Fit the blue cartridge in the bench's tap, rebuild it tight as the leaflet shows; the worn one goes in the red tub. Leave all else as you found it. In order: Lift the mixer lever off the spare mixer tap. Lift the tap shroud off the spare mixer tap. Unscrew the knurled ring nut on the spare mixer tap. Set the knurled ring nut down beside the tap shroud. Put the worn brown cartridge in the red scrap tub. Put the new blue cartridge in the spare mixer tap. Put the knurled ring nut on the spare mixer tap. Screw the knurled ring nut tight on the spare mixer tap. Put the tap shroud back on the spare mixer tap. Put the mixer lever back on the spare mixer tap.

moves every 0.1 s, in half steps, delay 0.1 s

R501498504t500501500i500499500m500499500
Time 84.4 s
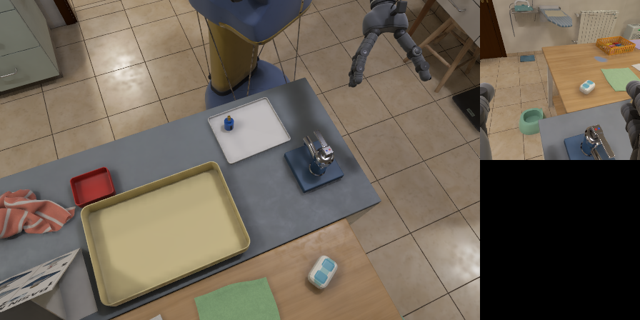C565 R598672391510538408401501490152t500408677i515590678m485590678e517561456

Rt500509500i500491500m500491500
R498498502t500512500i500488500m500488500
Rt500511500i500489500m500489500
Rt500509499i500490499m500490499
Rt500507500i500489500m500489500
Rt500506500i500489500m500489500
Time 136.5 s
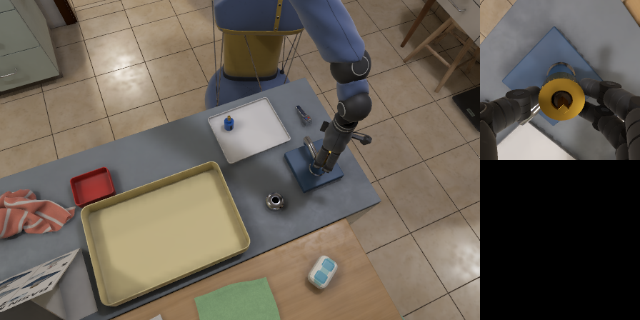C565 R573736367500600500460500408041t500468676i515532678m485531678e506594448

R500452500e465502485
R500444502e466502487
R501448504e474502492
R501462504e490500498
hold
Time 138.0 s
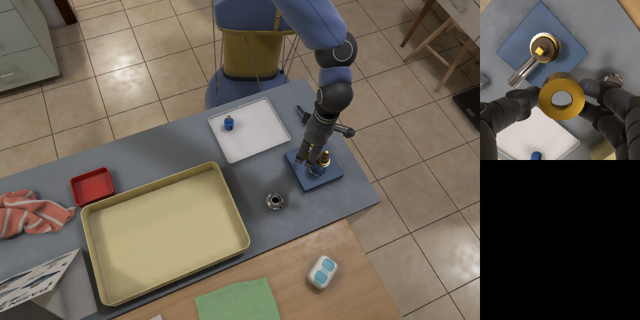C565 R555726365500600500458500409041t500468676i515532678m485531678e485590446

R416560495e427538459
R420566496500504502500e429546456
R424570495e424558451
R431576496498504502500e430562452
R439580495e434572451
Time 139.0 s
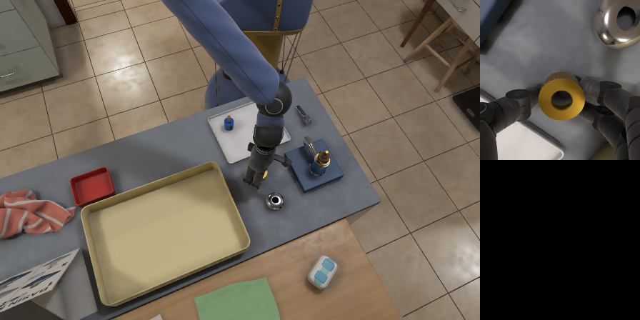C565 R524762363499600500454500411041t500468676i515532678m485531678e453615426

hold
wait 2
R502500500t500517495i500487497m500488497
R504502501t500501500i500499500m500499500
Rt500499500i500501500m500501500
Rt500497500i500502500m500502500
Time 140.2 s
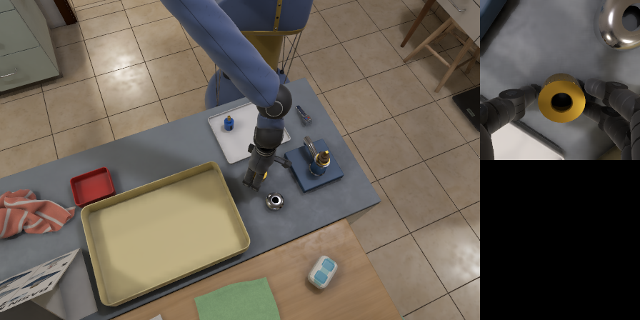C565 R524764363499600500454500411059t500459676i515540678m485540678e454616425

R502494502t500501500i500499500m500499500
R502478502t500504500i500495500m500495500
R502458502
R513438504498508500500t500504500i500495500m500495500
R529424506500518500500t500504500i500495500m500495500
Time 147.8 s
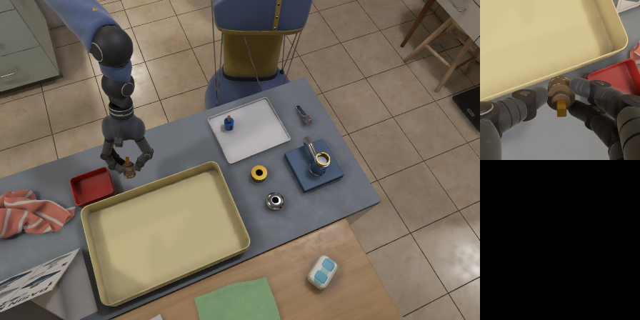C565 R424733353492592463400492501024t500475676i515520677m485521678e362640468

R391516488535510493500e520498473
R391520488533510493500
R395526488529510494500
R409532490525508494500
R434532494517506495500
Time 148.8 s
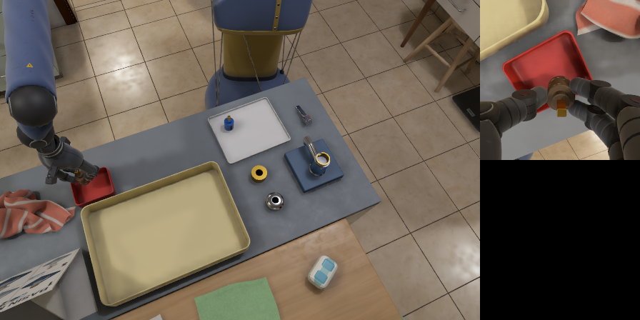C565 R387746349500600500401500511024t500475676i515520677m485521678e369644457

hold
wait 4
R519504493500500502500
R532516483503500504500
R526534486
R511544494503500504500e516518475
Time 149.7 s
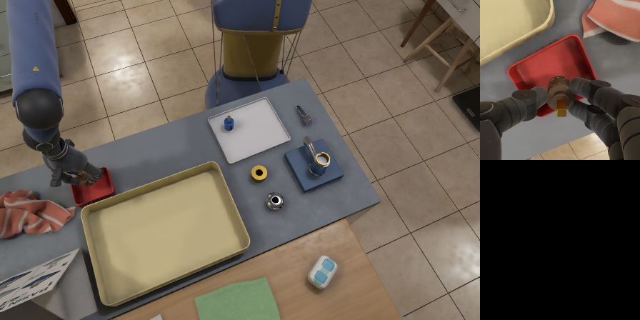C565 R390747347499600501401499511024t500475676i515520677m485521678e372644453

R502540502
R503530504
R501516504
hold
hold
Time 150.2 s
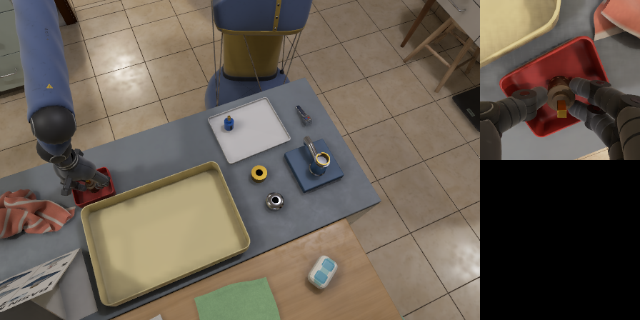C565 R391757346497600502401497511023t500475676i515520677m485521678e373647450

R502500502t500511497i500490497m500489496
R502502502t500504499i500497499m500496499
Rt500499500i500501500m500501500
Rt500498500i500502500m500502500
Rt500497500i500503500m500503500
Rt500496500i500504500m500504500
Rt500495500i500507500m500507500
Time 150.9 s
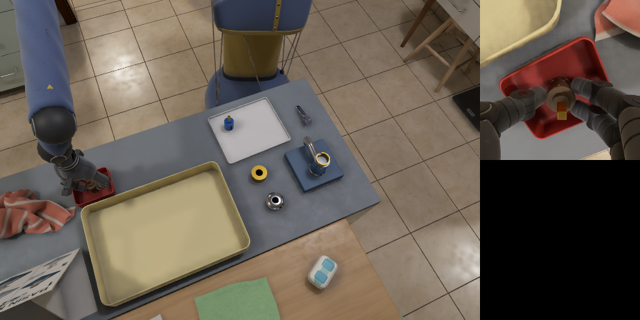C565 R391758346497600502401497511029t500472676i515523678m485524678e373648450

Rt500498500m500505500
hold
hold
R500490502
R502470502
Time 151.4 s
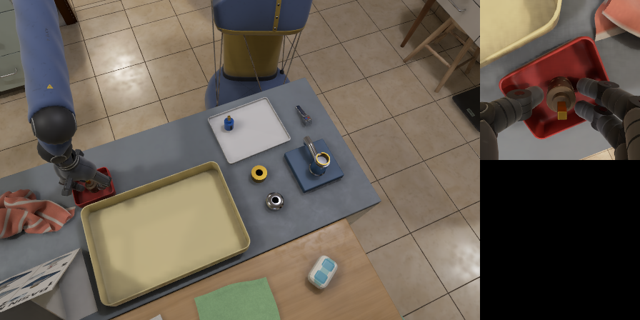C565 R391758346497600502401497511038t500469676i515529678m485530678e373648450

R502450502t500498500i500502500m500502500
R505438503498500500500
R511440508496498501500
R532450523487496506500
R552462539477492510500
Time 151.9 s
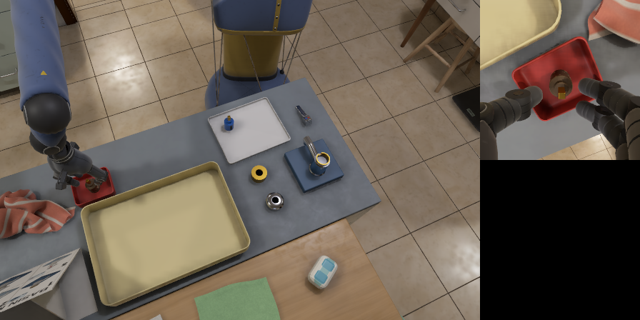C565 R392746347497600500401497510042t500467676i515531678m485531678e373643453

R566470547471492510500e448494569
R570476548467492511500e451500564
R570484546465492511500e456508557
R568488546465490509500e459516553
R566492547467490509500e464518544
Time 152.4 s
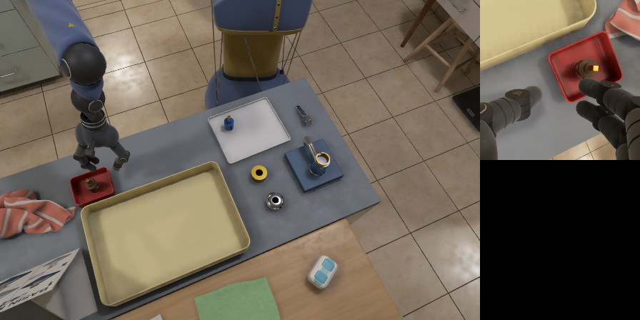C565 R408740357487596473401488505042t500467676i515531678m485532678e361640470

R566492547465492509500e469518537
R570492548465492509500e476516528
R574492549465490507500e481516521
R581492554466488505500e493508509
R588494559472488504500
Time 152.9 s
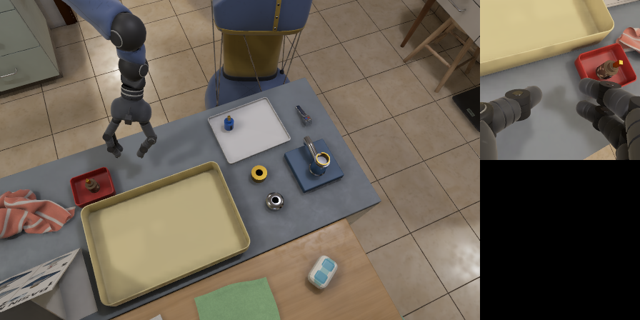C565 R425738369483581443402481502042t500467676i515531678m485532678e355643478

R590494561484488502500
R594496561496486499500
R594496559505486495500e531470475
R592496559514486496500
R587494554525488494500
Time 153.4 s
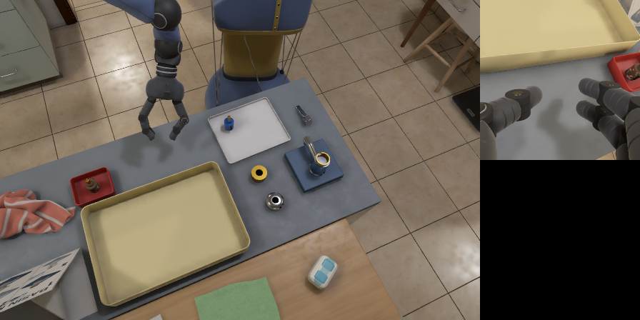C565 R449737384490573432402480493042t500467676i515531678m485532678e361636472

R582496548534488495500
R573496543538490494500e535468480
R569496542540490496500e535470480
R567496538540490496500e537476476
R566496536540492498500
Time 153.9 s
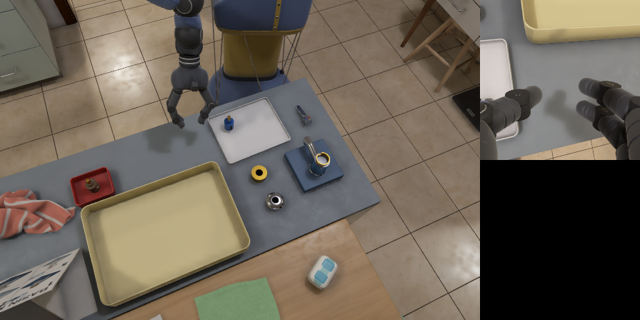C565 R470737398498588453403487479042t500467676i515531678m485532678e373625464

R566500536540492498500
R569502538540490500500
R571506542538490500500e561490450
R573508540535492501500e565488450
R560512533527492502500
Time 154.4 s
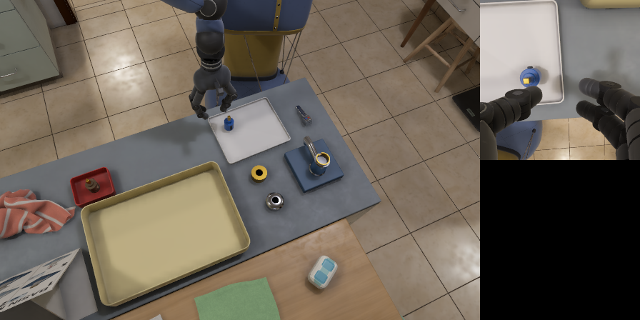C565 R487739409501599486405496469042t500467676i515532678m485532678e389619453

R540512522518494501500
R518506511
R507500505504500499500
hold
R502498502
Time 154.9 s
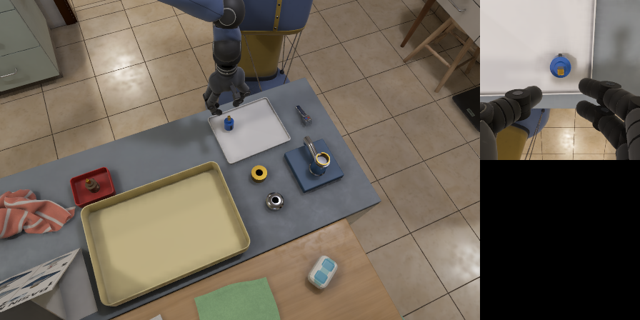C565 R496741414500600499406499465042t500467676i515532678m485532678e398618446

hold
hold
R505504491500498500500
R512516474500494500500
R514536470500490500500
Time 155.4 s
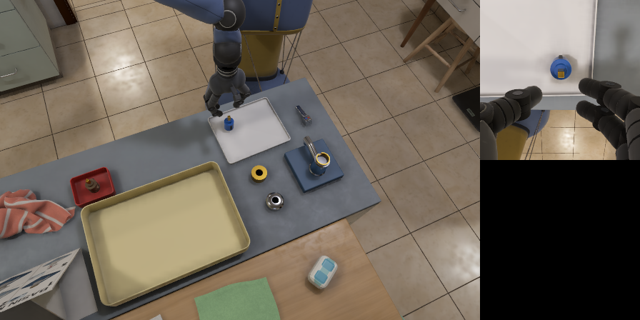C565 R496742413500600500407500464042t500467676i515532678m485532678e399619445

R509558478500488500500m500499500
R505562491t500504500i500496500m500495500e504536473
R502550500498496498500e501530482
R502528502t500504500m500495500e497520490
R501514504t500504500i500496500m500495500
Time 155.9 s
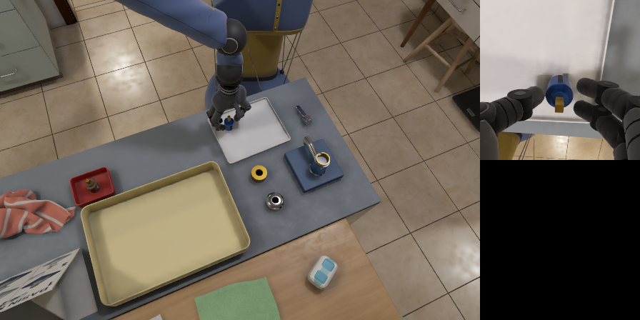C565 R498756408500600500410500457035t500470676i515528678m485528678e402626438

R502504502500500500500t500504500i500496500m500495500
Rt500499500i500496500m500495500
Ri500496500m500495500
Ri500496500m500501500
Ri500496500
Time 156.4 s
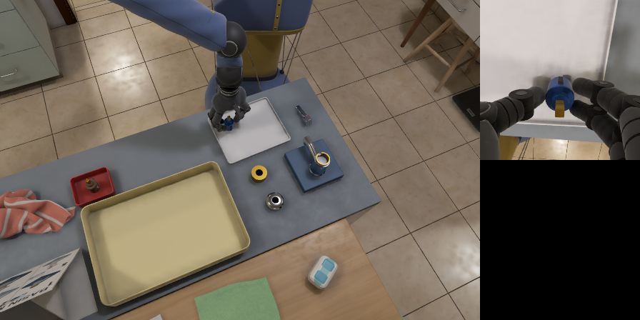C565 R498757408500600500410500457030t500471676i515523678m485522678e402627437

R503496504i500496500
R503494504i500496501
R500480502i500501500m500499500
R500462502t500504499i500498499m500495499
R510446498500508500500t500507498i500497498m500494498
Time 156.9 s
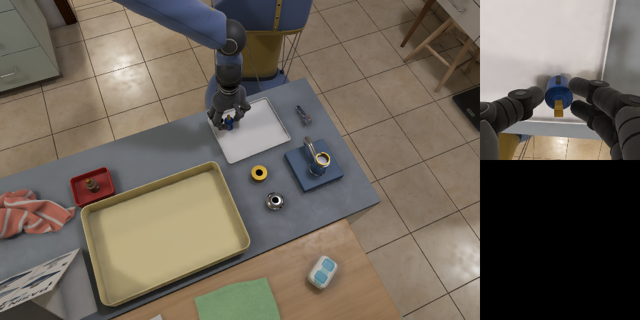C565 R498755408500600500410500457029t500470676i515520678m485524678e402627438

R521438493500522500500i500496498m500494498
R536440482500532500500t500501501i500498501m500497501e527472502
R549448476500536502500t500501502i500498502
R558456471500536502500t500501502m500498502
R560462469500536500500t500504501i500496500m500495500
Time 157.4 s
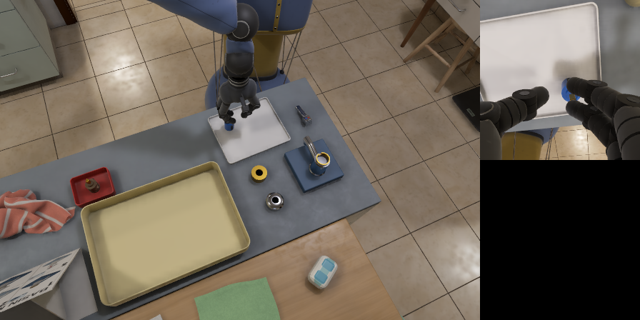C565 R506741404500600500402500480020t500475676i515517678m485518678e407619439

R562466468500536500500t500505500i500494500m500494500
R562470468500536500500t500505500i500494500m500494500
R566474468500536500500t500506500i500495500m500494500e557494477
R566476466500536498500t500505500i500495500m500494500e558496479
R566476468498536500500t500505500
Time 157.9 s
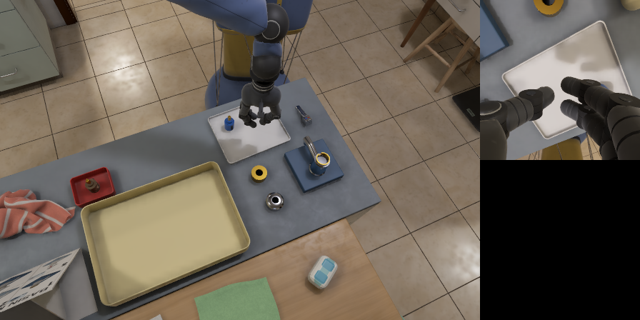C565 R522733395500600501401500514005t500483677i515510678m485511679e422616433

R566478466498536500500t500505500
R566480466498536500500t500505500
R566482466500536498500t500505500e564500482
R568484467500536500500t500503498i500497498m500497498e574480495
R568484467498536500500t500507496i500493497m500493497e576482495
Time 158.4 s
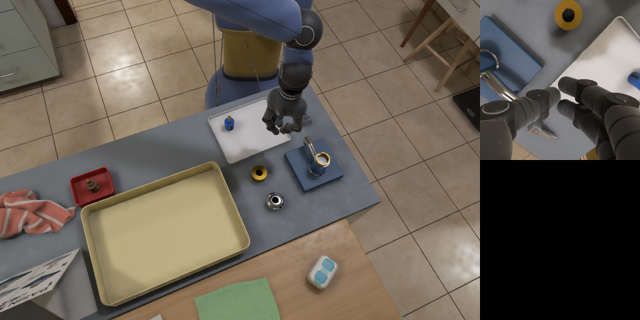C565 R540728385500600501411500546000t500490677i515507678m485507678e440616428

R570484467498536500500t500510495i500490496m500490496e569500487
R566488466498536500500t500511495i500491496m500491496e564514480
R565490464500536498500t500505499i500497499m500497499e566516482
R568490465498536498500t500499500i500501500m500501500e576498495
R570494467498536500500t500499500e583498500
